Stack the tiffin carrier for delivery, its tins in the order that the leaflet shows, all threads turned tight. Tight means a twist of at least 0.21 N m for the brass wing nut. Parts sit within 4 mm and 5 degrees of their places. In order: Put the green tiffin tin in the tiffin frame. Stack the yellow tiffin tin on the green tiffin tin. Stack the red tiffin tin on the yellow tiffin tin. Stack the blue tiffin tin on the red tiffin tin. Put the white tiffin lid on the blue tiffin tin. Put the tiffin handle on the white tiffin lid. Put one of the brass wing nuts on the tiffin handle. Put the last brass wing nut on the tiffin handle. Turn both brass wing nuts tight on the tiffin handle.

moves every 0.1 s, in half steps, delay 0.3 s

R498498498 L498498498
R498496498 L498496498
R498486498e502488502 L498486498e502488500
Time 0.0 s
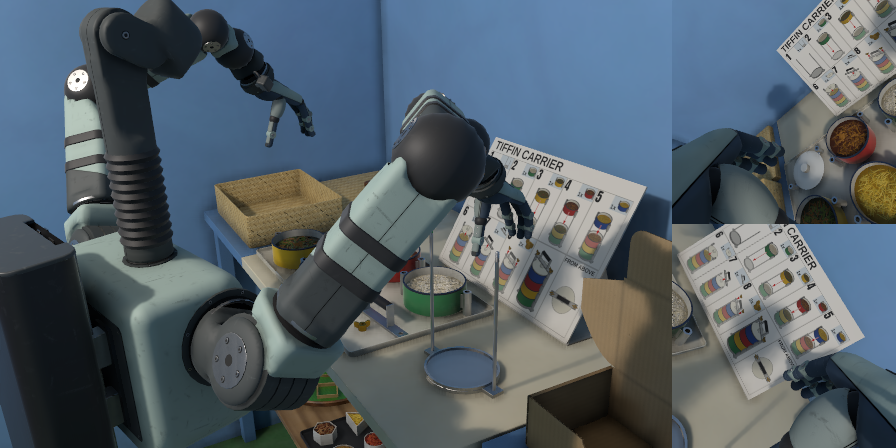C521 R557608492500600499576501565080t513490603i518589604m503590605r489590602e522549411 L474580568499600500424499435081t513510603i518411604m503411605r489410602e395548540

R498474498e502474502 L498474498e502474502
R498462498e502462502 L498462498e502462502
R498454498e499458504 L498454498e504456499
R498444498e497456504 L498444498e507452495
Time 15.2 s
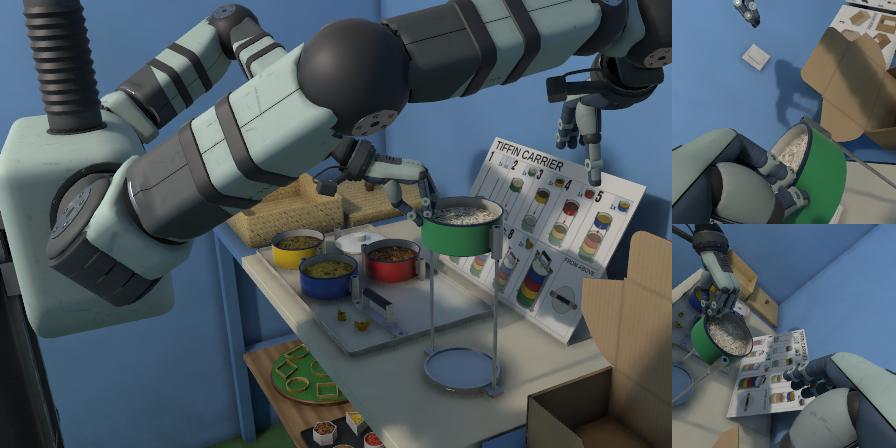C521 R568561441500599516499484599080t513490603i518589604m503590605r489590602e501524387 L528595490538592499408538513000t514468604i518456606m506459604r490458601e456528547

L498554502e521548509
L498558502e519550511
L496562501
L496560501
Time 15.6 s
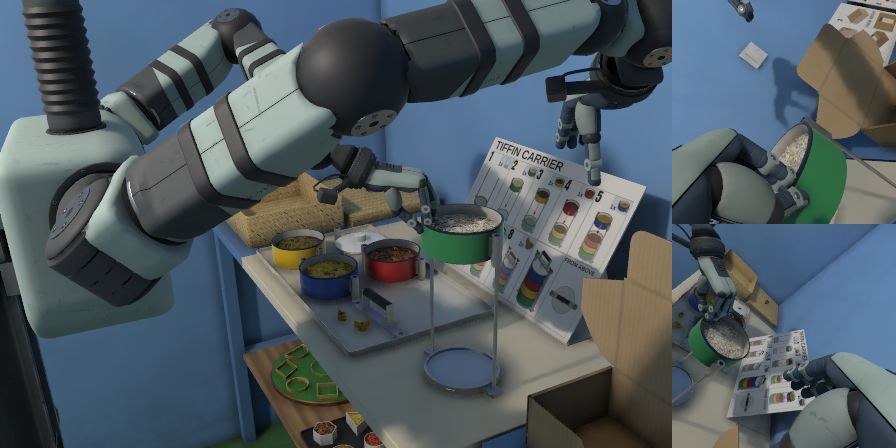C521 R568561441500599516499484599080t513490603i518589604m503590605r489590602e501524387 L528601490538592500408538513000t514468604i518457606m506459604r490458601e458533547

L496560499
L496560499
L496562501
L498560502e512548502
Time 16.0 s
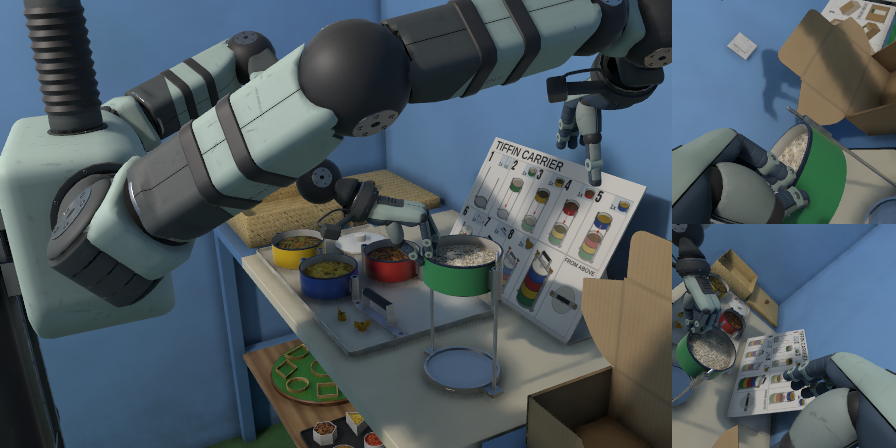C521 R568561441500599516499484599080t513490603i518589604m503590605r489590602e501524387 L528615490538592499408538513000t514468604i518457606m506459604r490458601e462543548

L496560501
L496560501
L496562499
L498560500m498511493r501506497
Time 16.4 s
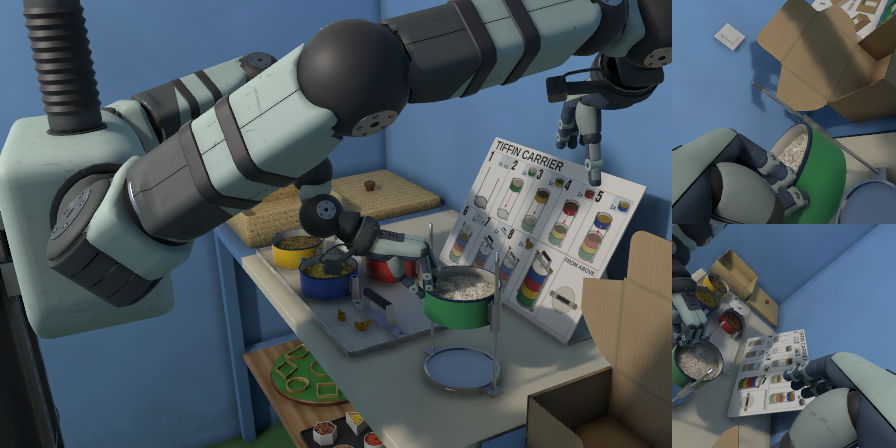C521 R568561441500599516499484599080t513490603i518589604m503590605r489590602e501524387 L528629490538592499408538513000t514468604i518457606m506459604r490458601e465552548

L498560500e515540484
L498556502
L496542501m499509495
L496526501
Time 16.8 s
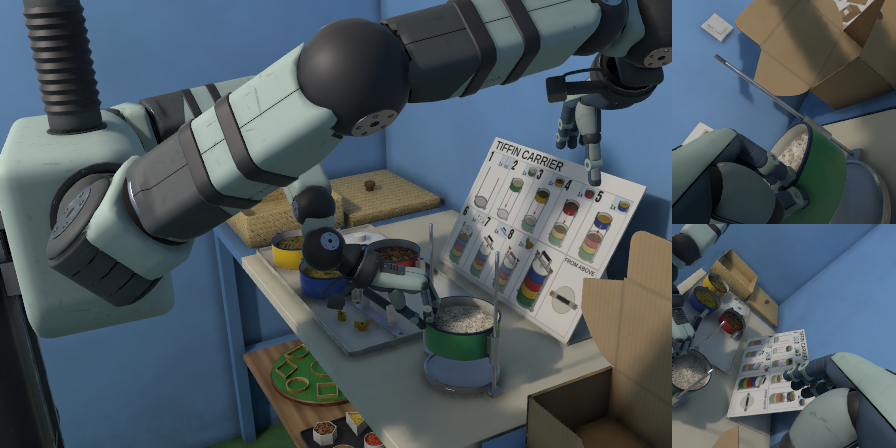C521 R568561441500599516499484599080t513490603i518589604m503590605r489590602e501524387 L528643490538592499408538513000t514468604i518456606m505459604r490458601e468560544

L498512502
hold
Lt502461474m499510494
hold
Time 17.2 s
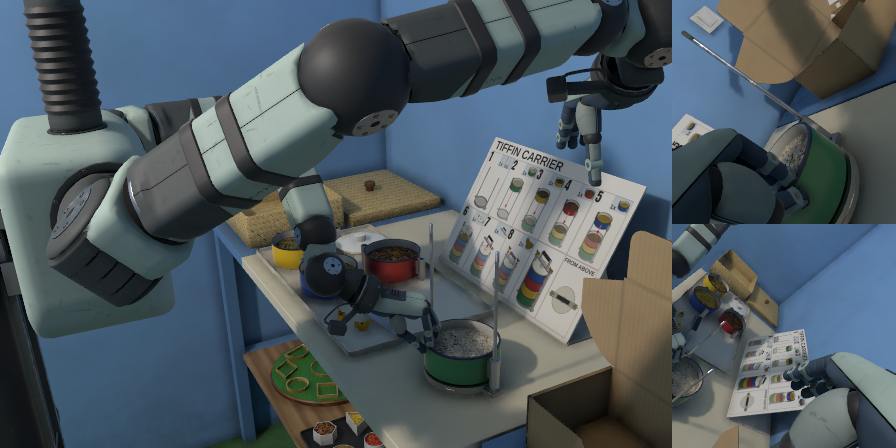C521 R568561441500599516499484599080t513490603i518589604m503590605r489590602e501524387 L528652490538592499408538513000t514468604i518457606m506459604r489458601e470565541

L498498500t501469483i498520490m499508495r501505498
Lt499488496i499507498m502502499r500502499
L498500502t501500500i500499500m504499500r500499500
hold
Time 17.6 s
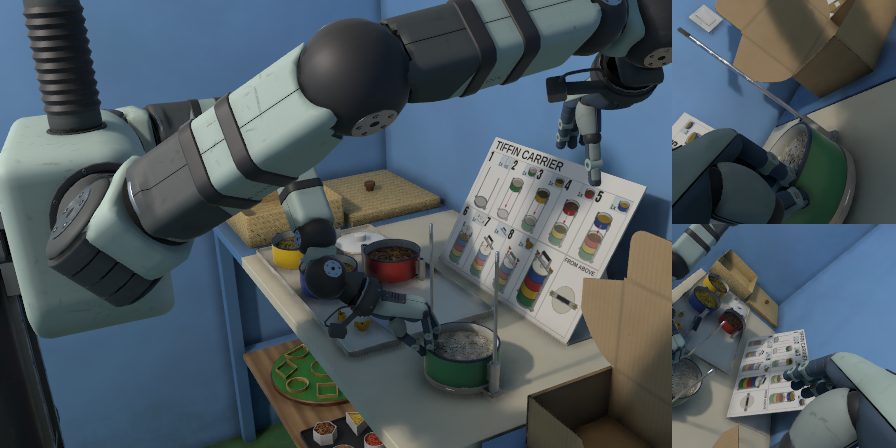C521 R568561441500599516499484599080t513490603i518589604m503590605r489590602e501524387 L528652490538592499408538513000t514468604i518456606m502459604r489458601e470565541

L496494501t500500499m502499500r500499500
L493474505i500500499m500499500r500499500
L487454516t499502499i500498499m500497499r500497500
L469458548498496498500t499505500i500490500m500492500r500491500e472466540
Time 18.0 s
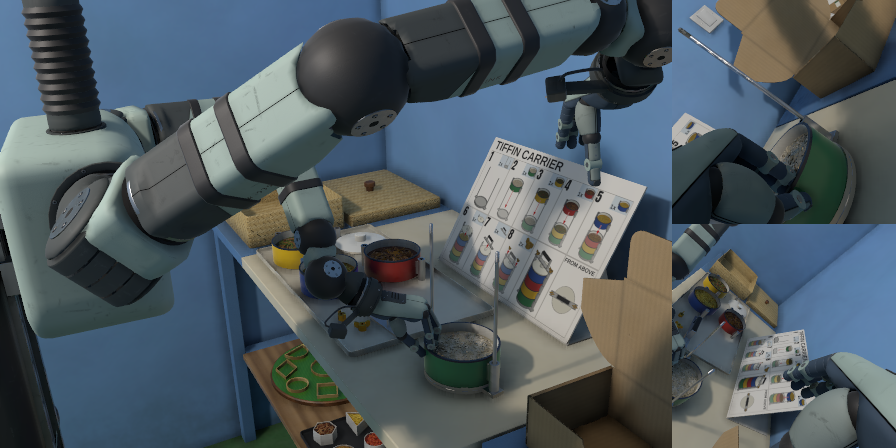C521 R568561441500599516499484599080t513490603i518589604m503590605r489590602e501524387 L528652490539592499409538513002t515470604i518454606m506457605r489457602e470565541

L450474577498494498500t499507501i500490500m499490501e462468551
L441486594498492498500t499504501i500493500r500492500e458474552
L439492598500492498500e456480552
L439494596500492498500m498499500e452490549
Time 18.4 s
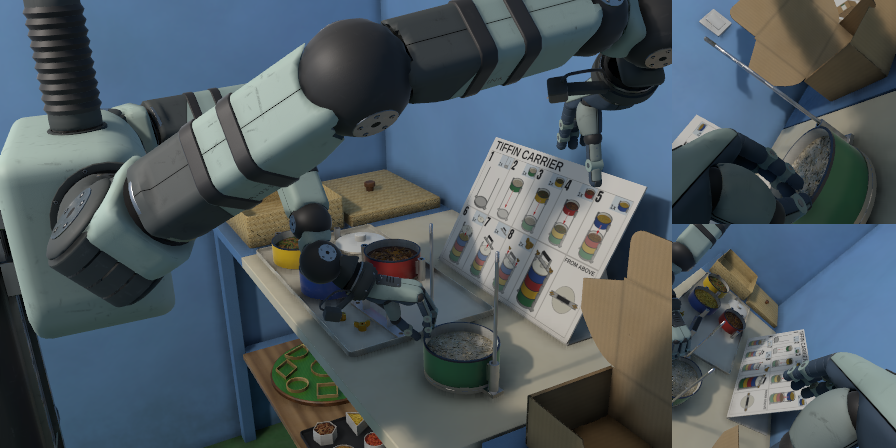C521 R568561441500599516499484599080t513490603i518589604m503590605r489590602e501524387 L524645496539592499409539511010t514473604i518450605m506452604r489451602e464557549

L439492596499492496500m499499500e448496553
L439492596499492496500e439498556
L439492596501492496500e429500554
L439494594500492498500e422498549
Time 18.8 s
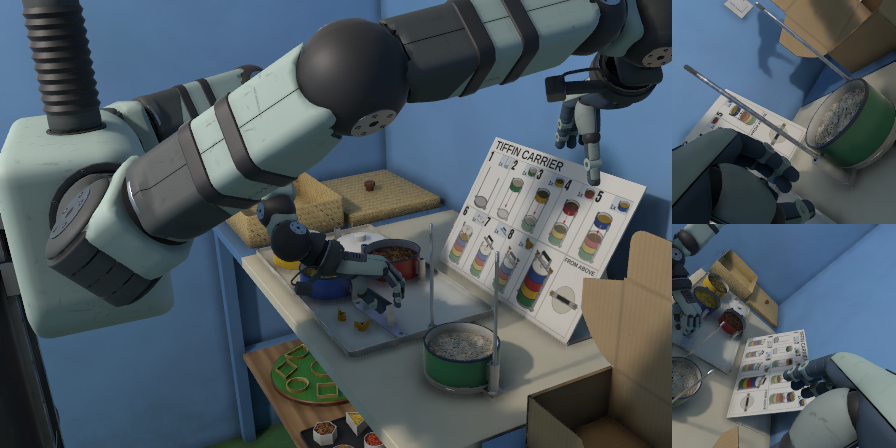C521 R568561441500599516499484599080t513490603i518589604m503590605r489590602e501524387 L512643517541591501409540506018t513476605i518446605m504446605r489446602e454554560

L439496596498492498500
L439498594498492498500
L439498594501492496500
L442498592501492496500
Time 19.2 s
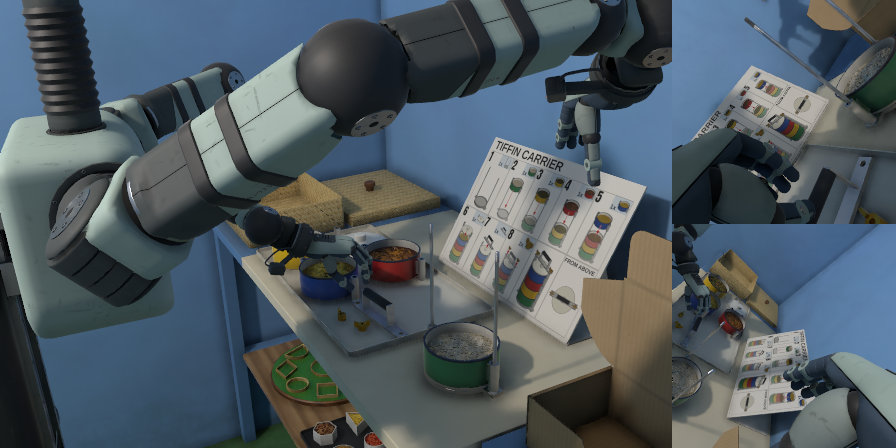C521 R568561441500599516499484599080t513490603i518589604m503590605r489590602e501524387 L499641538542591503409542500018t513476605i518446605m504446605r489446602e437553571

L442502592500492498500
L441502594500492498500
L441502594500492498500
L440504592500492498500
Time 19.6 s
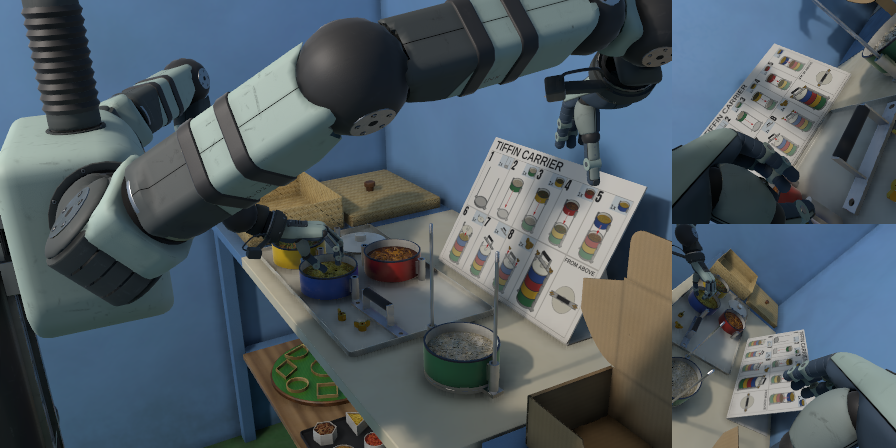C521 R568561442500599516499484599080t513490603i518589604m503590605r489590602e501524387 L487641558544590505411544495018t513476605i518446605m504446605r489446602e421551577

L440506592498492498500
L442506592499492496500
L442506590501492496500
L442506588500492498500
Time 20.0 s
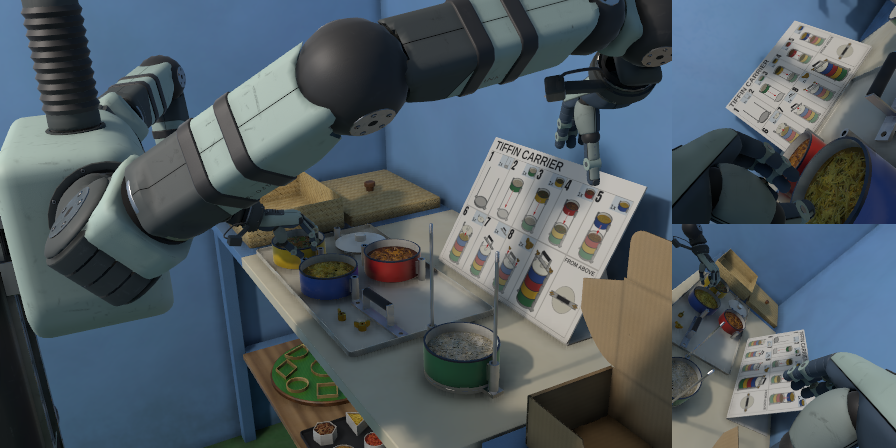C521 R568561442500599516499484599080t513490603i518589604m503590605r489590602e501524387 L474642579545589507412546489018t513476605i518446605m504446605r489446602e411551578

L447504585500492498500
L455504568500492498500
L466502550
L482500526
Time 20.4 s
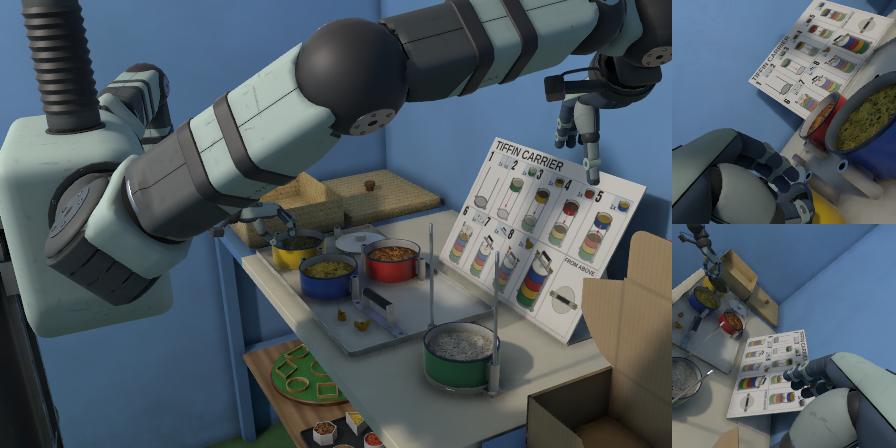C521 R567561442500599516499484599080t513490603i518589604m503590605r489590602e501524387 L462644599547588509413547484018t513476605i518446605m504446605r489446602e403555579

hold
hold
hold
hold
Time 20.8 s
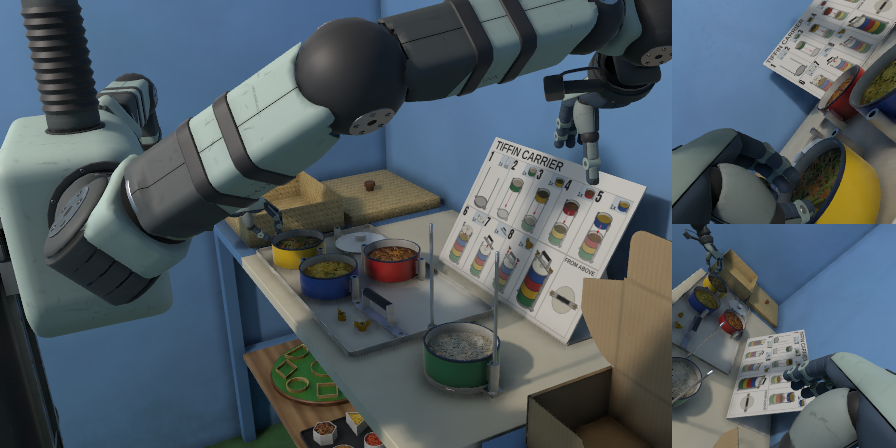C521 R567561442500599516499484599080t513490603i518589604m503590605r489590602e501524387 L457645609547588510414548481018t513476605i518446605m504446605r489446602e400558579

hold
L501496496
hold
hold
hold
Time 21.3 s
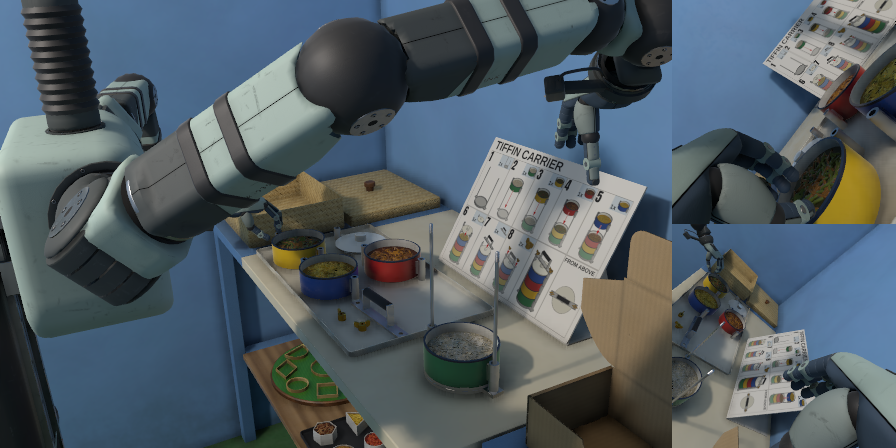C521 R567561442500599515499485599080t513490603i518589604m503590605r489590602e501524387 L457645609547588510414548481018t513476605i518446605m504446605r489446602e400558579

L499518496
L499536494
L497540493
L496534497502498500500e463536492
L496518499
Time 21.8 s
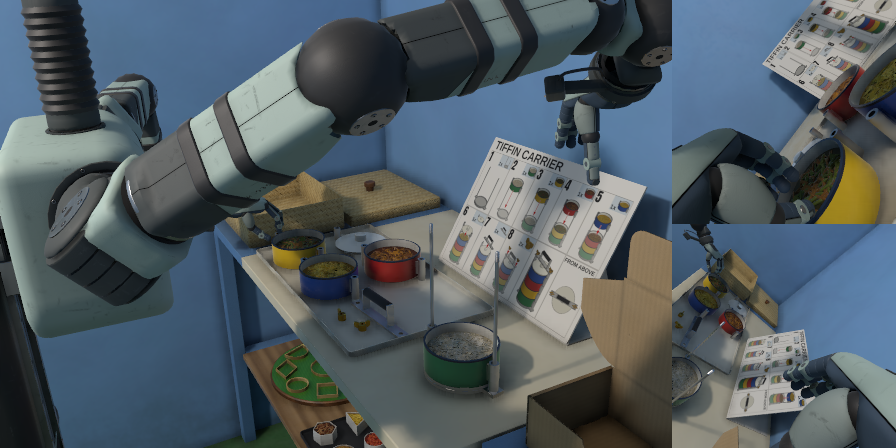C521 R568561442500599516499484599080t513490603i518589604m503590605r489590602e501524387 L457648608547588510414548481018t513476605i518446605m504446605r489446602e397562579

hold
hold
L501498496
hold
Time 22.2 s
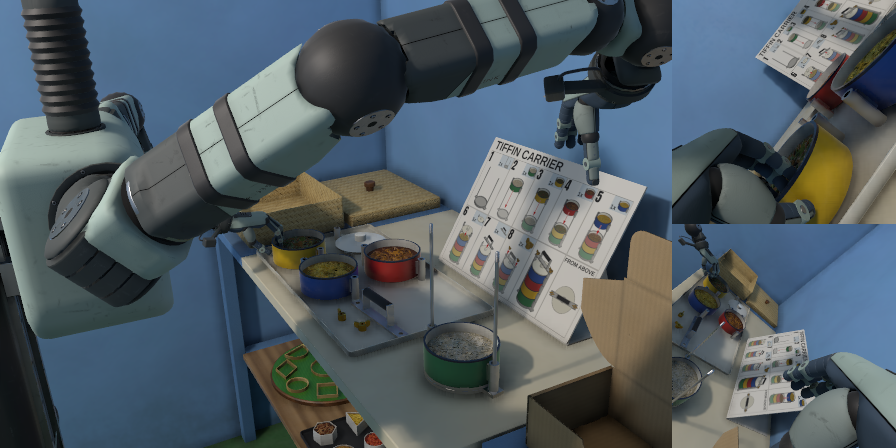C521 R567561442500599516499484599080t513490603i518589604m503590605r489590602e501525387 L457654608547588511414548481018t513476605i518446605m504446605r489446602e392567578

hold
hold
L498496498
Lt500496500i500503500m500504500r500503500
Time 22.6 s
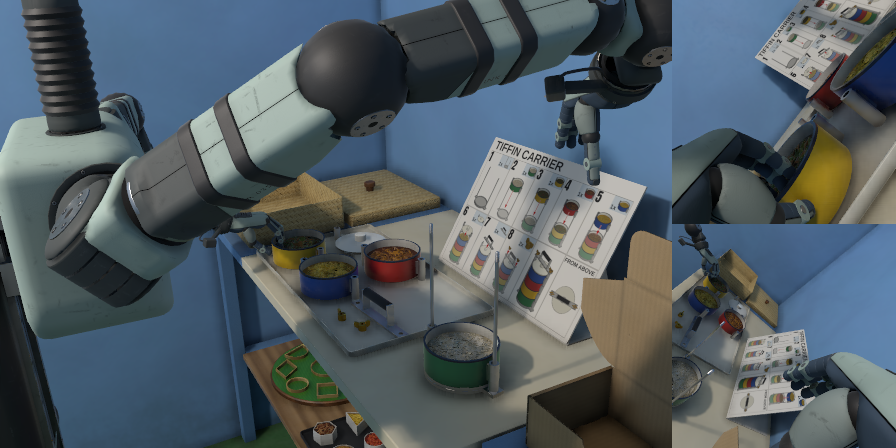C521 R567561442500599515499485599080t513490603i518589604m503590605r489590602e501525387 L457654608547588511414548481018t513476605i518446605m504446605r489446602e392567578

Lt500494500i500505500m500505500r500504500
Lm500505500
Lt499495500i500505500m499506500r500504500
Lt499495500i500505500m499505500r500504500
Lt499500500i500505500m500506500r500504500
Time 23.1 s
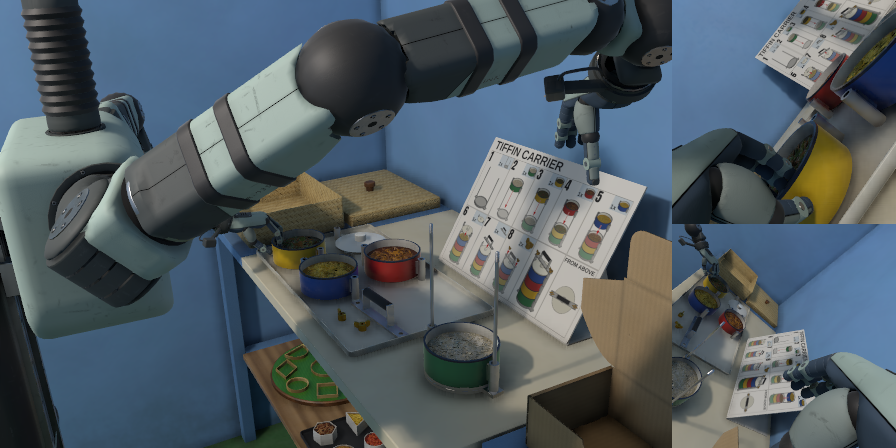C521 R568561442500599516499484599080t513490603i518589604m503590605r489590602e501525387 L457654608547588511414548481009t513472605i518449605m504450606r489449602e392567578

Li500506500m500505500r500504500
Lt501489496i500505498m500503498r500506500
Lt504471487i499513493m501506496r500506500
Lt506458474i498521487m501509493r501505498
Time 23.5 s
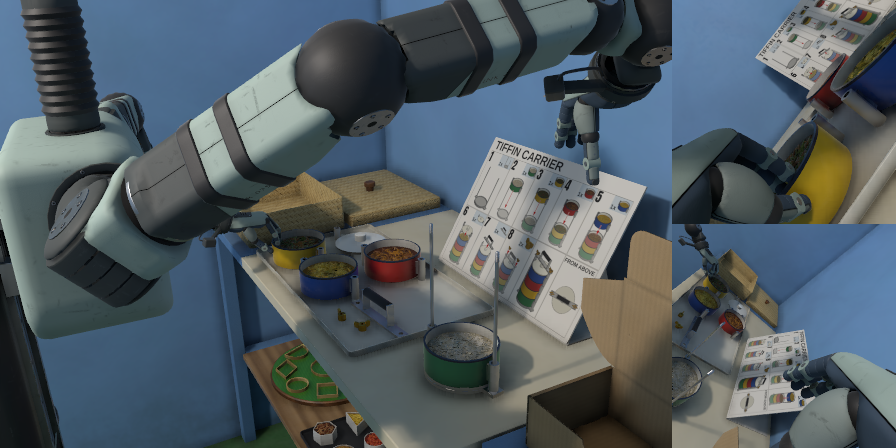C521 R567561442500599516499484599080t513490603i518589604m503590605r489590602e501525387 L457653608547588511414548481005t512472605i518453606m503455606r489453602e392567578

Lt507458471i498522487m501511493r502508496
Lt507460472m501512493r502510495
Lt507461474i498523487r501509496
hold
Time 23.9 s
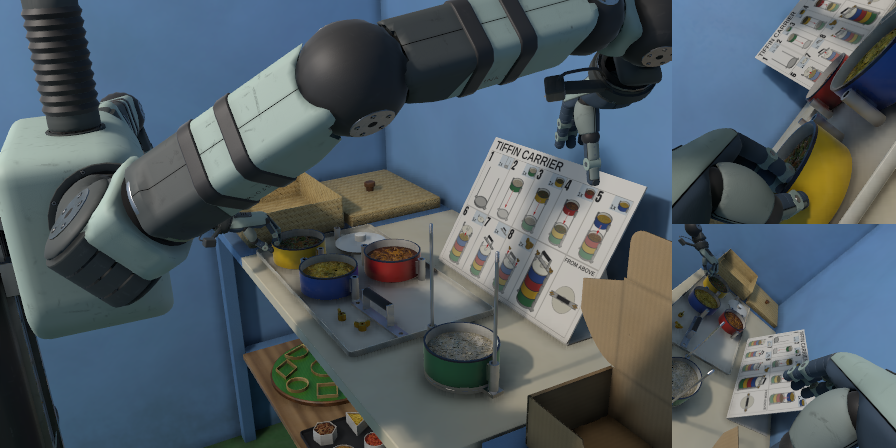C521 R567561442500599516499484599080t513490603i518589604m503590605r489590602e501525387 L457654608547588511414548481000t513467604i518455605m504455604r489454603e392567578

Li498524486m503511495
hold
hold
L496496497
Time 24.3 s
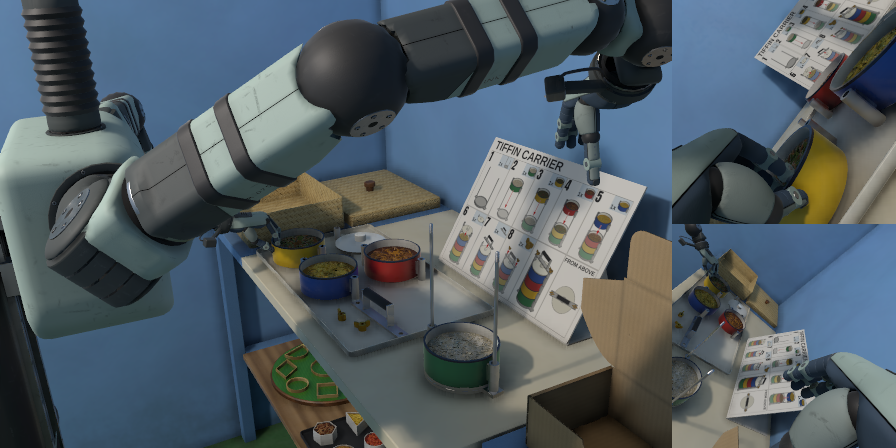C521 R568561442500599516499484599080t513490603i518589604m503590605r489590602e501525387 L457654608546588511414548481000t513466604i517454605m501457604r489457602e392567578

hold
hold
Lt502463474r502507497
hold
L499494496
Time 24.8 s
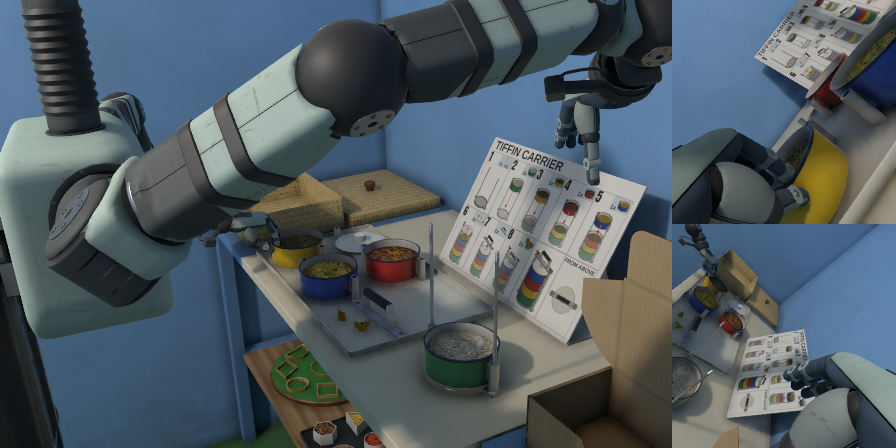C521 R568561442500599516499484599080t513490603i518589604m503590605r489590602e501525387 L457654608546588511414548481000t516465604i517454605m501457604r489457602e392566578

L499476496
L499456496
L507432493500502498500t500464475i498525485r501507496
L513410480
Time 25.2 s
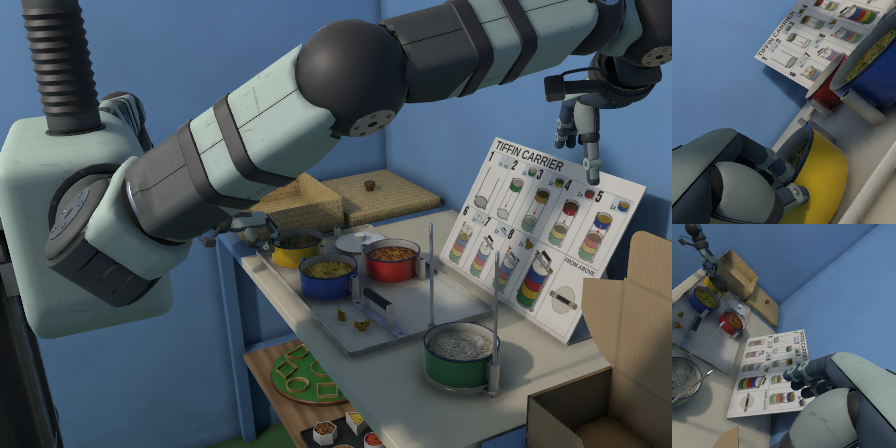C521 R567561442500599515499485599080t513490603i518589604m503590605r489590602e501525387 L457652608546588511414547481000t516465603i517454605m501457604r490457602e394565579

L528406464500502498500
L543420444500504498500
L555434429500506498500
L560442426502506498500
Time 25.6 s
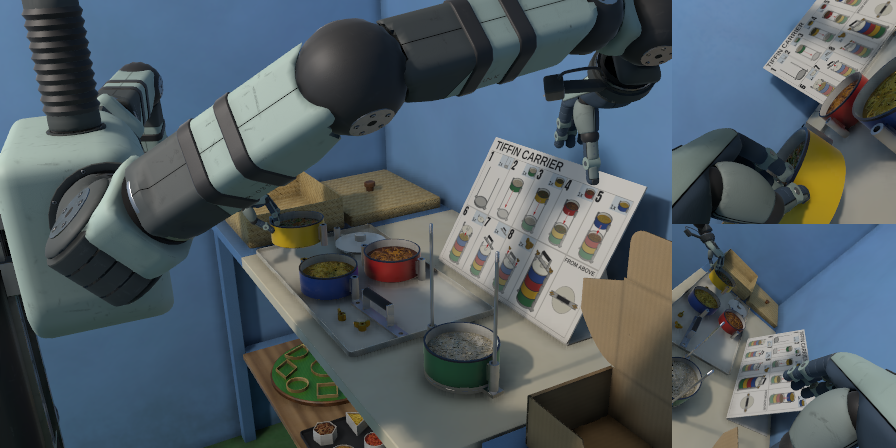C521 R568561442500599515499485599080t513490603i518589604m503590605r489590602e501525387 L460636604546588510414547482000t516465603i517454605m501458604r490458601e407548578

L562446424502506498500t498464475i498526484m503510494
L562446422500506498500
L560444422501508496500
L560444422501508496500
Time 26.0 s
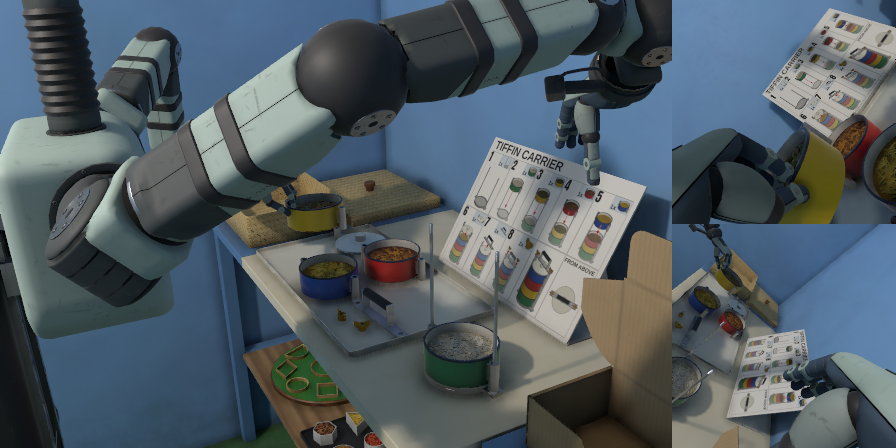C521 R568561442500599515499485599080t513490603i518589604m503590605r489590602e501524387 L472624589546588509413547485000t516465603i517454605m501458604r490458601e418534572

L560446422500508498500
L562444422500506498500t497464475
L560444424500506498500
L560444422500506498500
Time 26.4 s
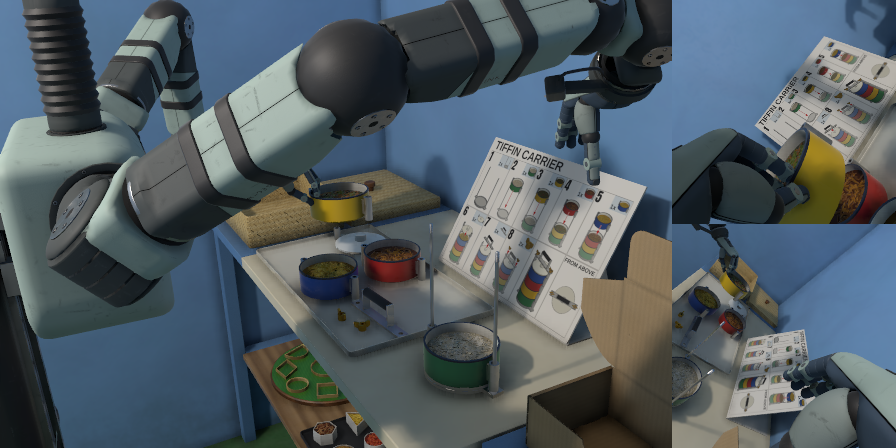C521 R568561442500599515499485599080t513490603i518589604m503590605r489590602e501524387 L486613572548588506413548490000t516465603i517454605m501458604r490458601e426522563

L560444422500508498500t496464476
L558446420500508498500
L557448417502506498500
L553454415502506498500
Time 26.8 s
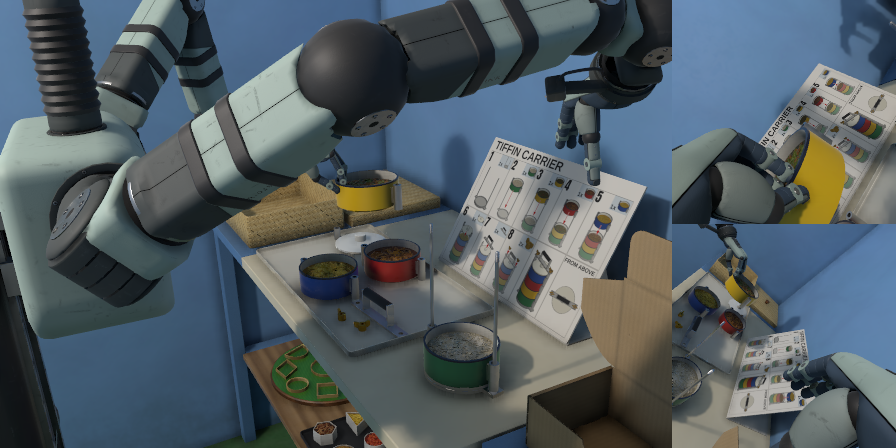C521 R568561442500599516499484599080t513490603i518589604m503590605r489590602e501524387 L499602556548588504412548494000t516465603i517454605m501458604r490458601e435511548

L550458410500508498500
L546464406500508498500t495464475
L543468403500508498500
L539476401500508498500
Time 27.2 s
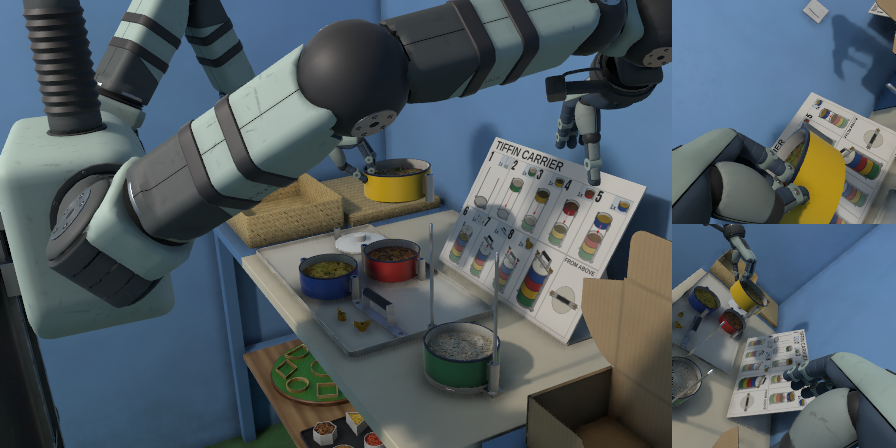C521 R568561441500599516499484599080t513490603i518589604m503590605r489590602e501524387 L512592538548588502412548499000t516465604i517454605m501458604r490458601e441502527

L535482398500506498500e504494422
L529488397500506498500e495492455
L525490399500506498500e493496477
L519498402500508498500e500502488
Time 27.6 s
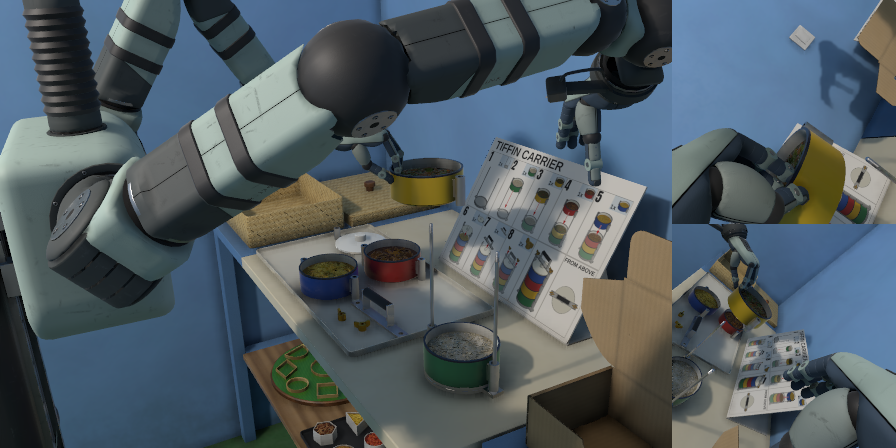C521 R568561441500599516499484599080t513490603i518589604m503590605r489590602e501524387 L521588516548588500412548504000t515465604i517454605m501458604r490458602e443500505

L515498413500506498500e507506495
L510500433500504498500m503511493r501507496e512506498
L505498456e512506500
L499498482e508504501
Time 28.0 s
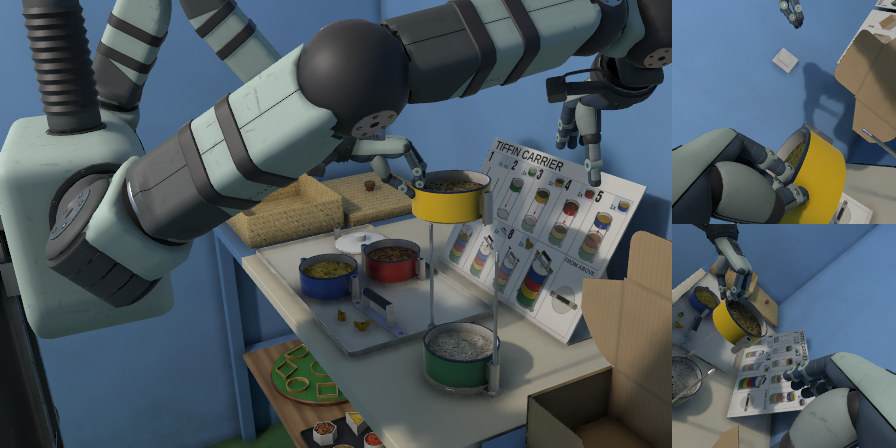C521 R568561441500599516499484599080t513490603i518589604m503590605r489590602e501524387 L526588495548588498413548508000t515465604i517454605m501458604r490458602e442499501

Lm502510495e504504503
hold
hold
Lm503512493
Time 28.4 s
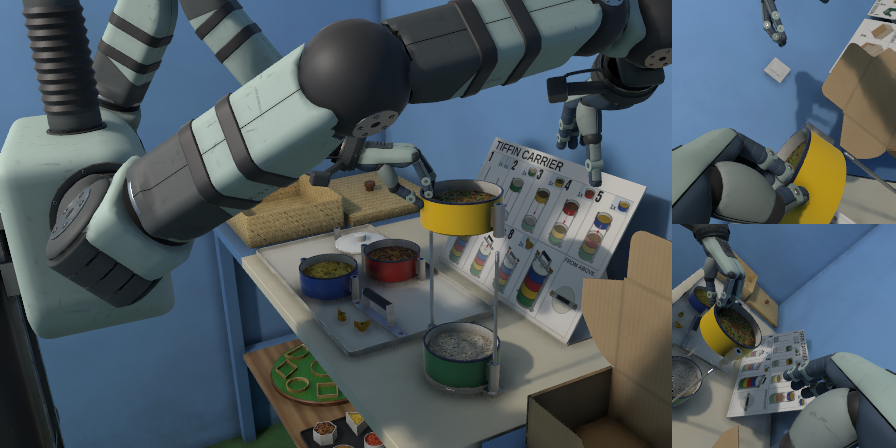C521 R568561441500599516499484599080t513490603i518589604m503590605r489590602e501524387 L527588489548588498413548509000t515465604i517454605m503457604r490458601e443500501

hold
L497496504m502511494
L497498506m501509495
Lm500507497
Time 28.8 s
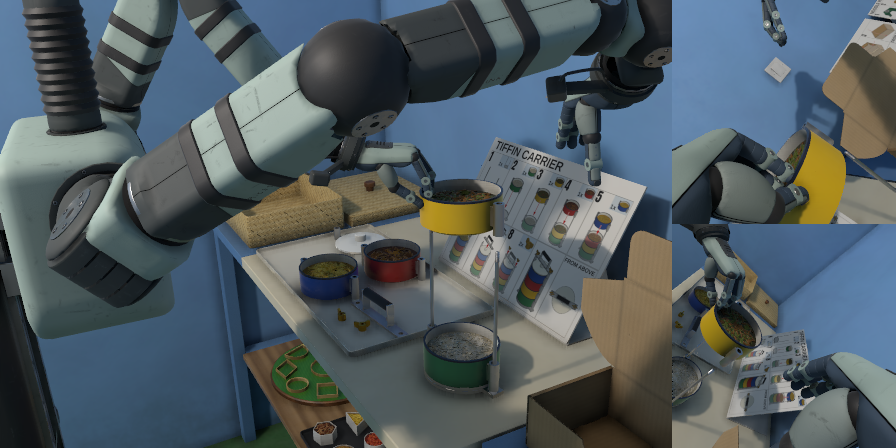C521 R568561441500599516499484599080t513490603i518589604m503590605r489590602e501524387 L527588489548588498413548509000t515465604i517454605m503457604r490458601e443500501

Lm499505498
Lm500507496
L496498499500502498500
L496508499502508498500e516508527
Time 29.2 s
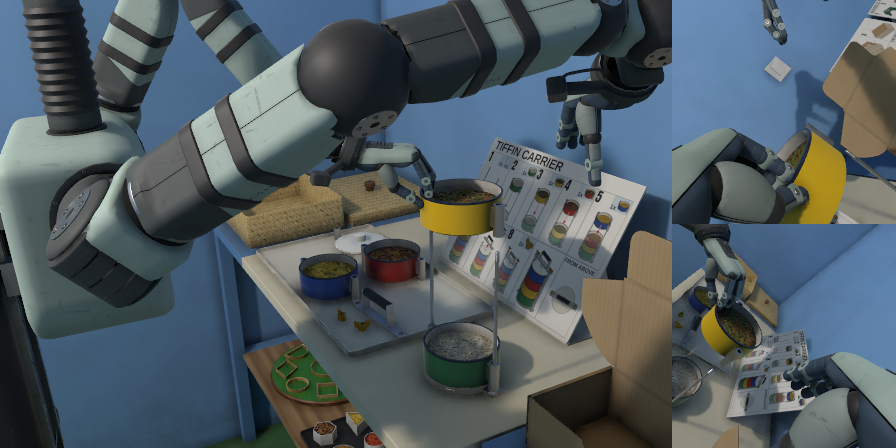C521 R568561441500599516499484599080t513490603i518589604m503590605r489590602e501524387 L527588490548588498413548509000t515465604i517454605m504457604r490458602e443500502

L496518501505512497500e527516549
L495514503e520514539
hold
hold
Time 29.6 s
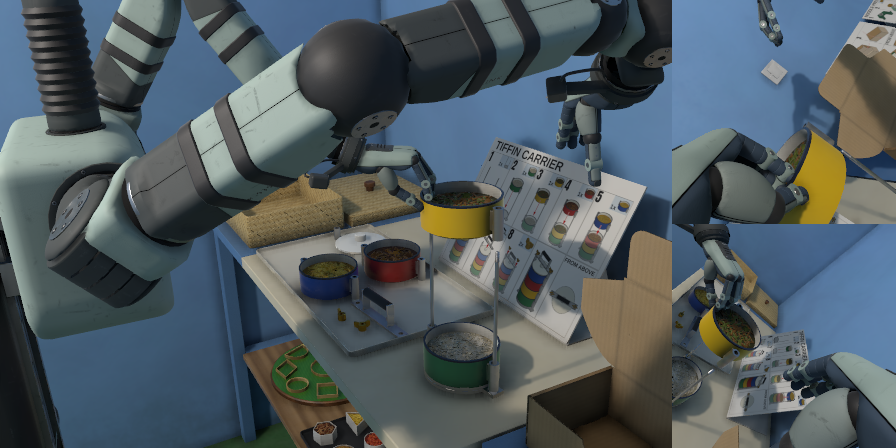C521 R568561441500599516499484599080t513490603i518589604m503590605r489590602e501524387 L527590489548587496414548514000t515465604i517454605m503457604r490458602e446501507

hold
hold
hold
L498500502
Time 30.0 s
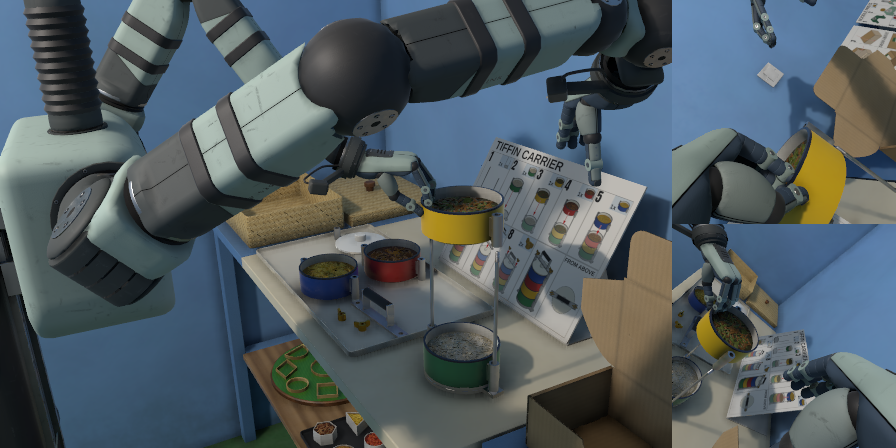C521 R568561441500599516499484599080t513490603i518589604m503590605r489590602e501524387 L527591490549587496414549515000t515465604i517454605m503457604r490457602e446502509

L498504500500500500500
L498506498
L496506497
L496506497
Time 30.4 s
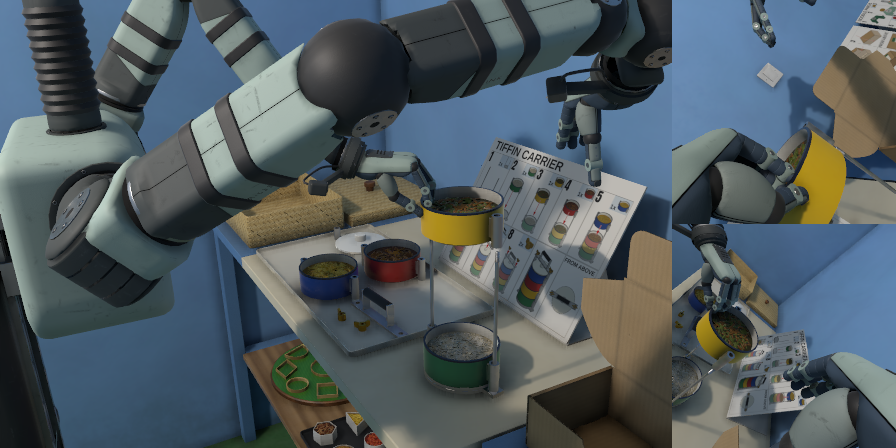C521 R568561441500599516499484599080t513490603i518589604m503590605r489590602e501524387 L527592490548588496414548515000t515465604i517454605m503457604r490457602e447502509

L496506499i498527483m501508496r501508495
L496506501
L496506501
L496504501m500506498
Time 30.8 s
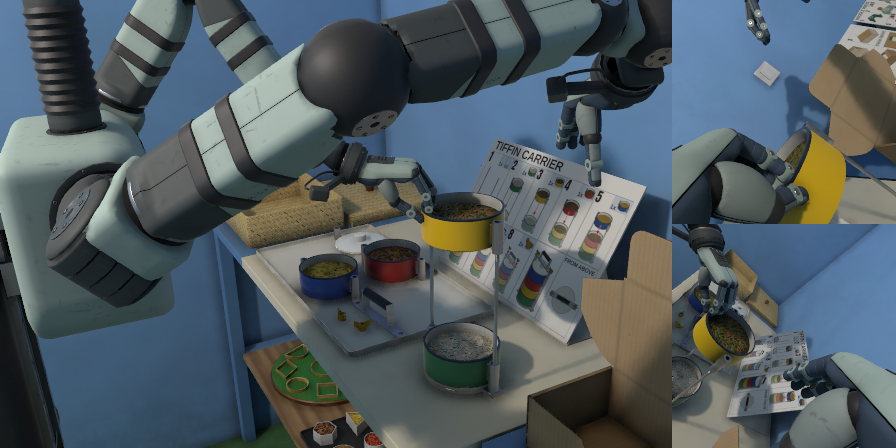C521 R568561441500599516499484599080t513490603i518589604m503590605r489590602e501524387 L527594489548588496414548515000t515465604i517454605m504457604r490458601e448503508

hold
hold
hold
L496520501
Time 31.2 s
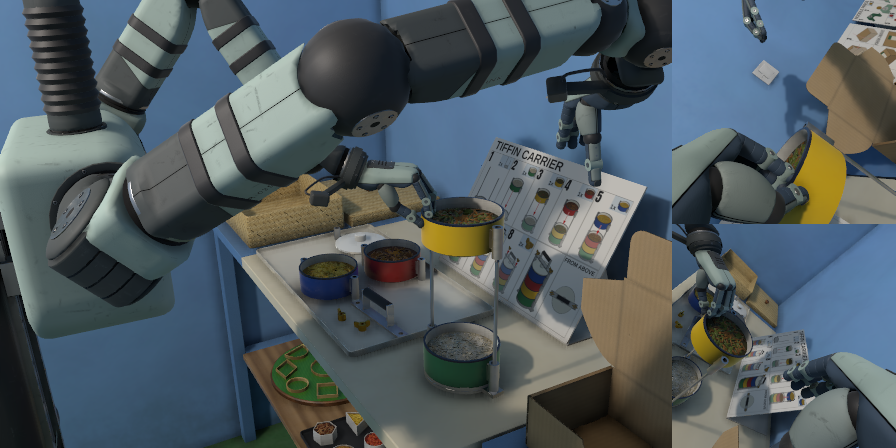C521 R568561441500599516499484599080t513490603i518589604m503590605r489590602e501524387 L527595489548588496414548515000t515465604i517454605m505457605r489458601e449504508

L498542502
L498558502
L498562502
L496564501498500498500
L496562499e548560529
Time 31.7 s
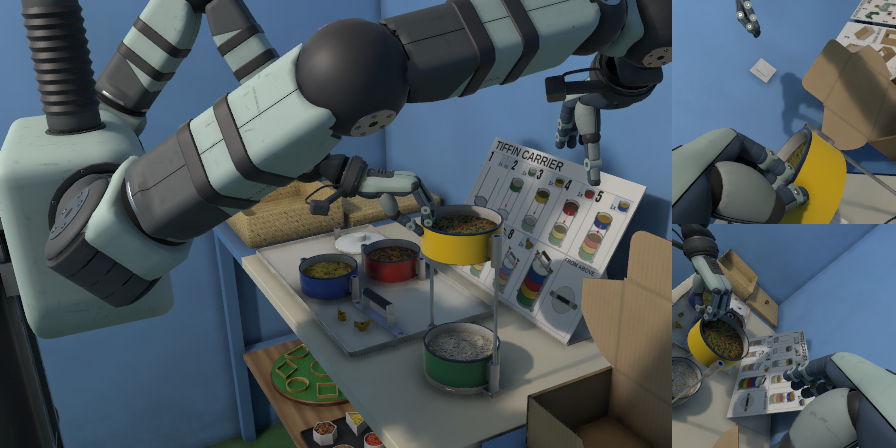C521 R568561441500599516499484599080t513490603i518589604m503590605r489590602e501524387 L527602489548588496414548516000t515465604i517454605m505457605r489458601e456509508

L496564499e544562529
L496564501e541562510
L496564501e538562504
L496564499e534566517
